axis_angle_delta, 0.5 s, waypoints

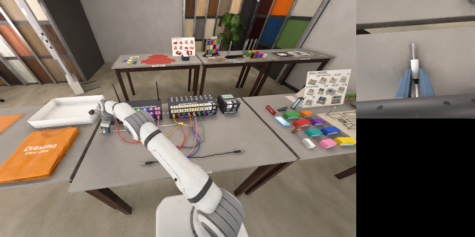R 621 558 865, -1 34 -94, 100 3 0, 13. Base. Camera 6 139 1491, 73 -10 -68, -13 -99 0

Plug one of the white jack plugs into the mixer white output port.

position: -0.3 -0.3 4.8; rotation: 0.56 0.00 -0.83 1.7; gripper: 0.0
